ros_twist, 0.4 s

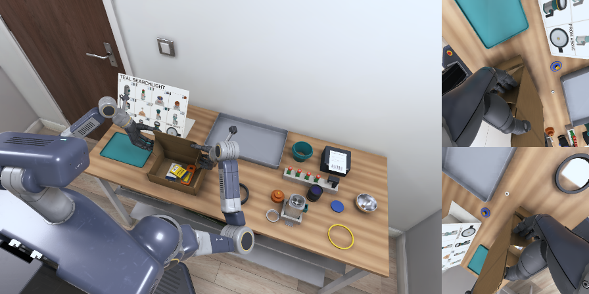R 521 -96 208, 14 93 -35, 21 -37 -91, 75, tips 15 2 125, 21 91 125, 4 92 125, -12 92 122, -28 94 108. L 518 109 201, 29 -88 -37, 13 -35 93, 74, tips 15 -2 124, 21 -91 125, 4 -92 125, -13 -92 122, -27 -90 109. Base. Camera -62 -433 1123, 56 23 -80, 40 -92 1

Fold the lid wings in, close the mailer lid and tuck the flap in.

right_twist: {linear: {x: -0.016, y: 0.002, z: -0.002}, angular: {x: 0.00, y: -0.14, z: 0.00}}
right_gripper: {position: 0.068}
right_thumb: {thumb_x: 0.000, thumb_y: 0.013, thumb_z: 0.000}
right_index: {index_x: 0.000, index_y: -0.008, index_z: 0.000}
right_middle: {middle_x: 0.000, middle_y: -0.002, middle_z: 0.001}
right_ring: {ring_x: 0.000, ring_y: 0.000, ring_z: 0.000}
right_little: {little_x: 0.000, little_y: 0.000, little_z: 0.000}
left_twist: {linear: {x: -0.016, y: 0.002, z: -0.002}, angular: {x: 0.01, y: -0.25, z: 0.03}}
left_gripper: {position: 0.074}
left_thumb: {thumb_x: 0.000, thumb_y: 0.000, thumb_z: 0.000}
left_index: {index_x: 0.000, index_y: 0.000, index_z: 0.000}
left_middle: {middle_x: 0.000, middle_y: 0.000, middle_z: 0.000}
left_ring: {ring_x: 0.000, ring_y: 0.000, ring_z: 0.000}
left_little: {little_x: 0.000, little_y: 0.000, little_z: 0.000}
cmd_vel: {linear: {x: 0.000, y: 0.000}, angular: {z: 0.000}}
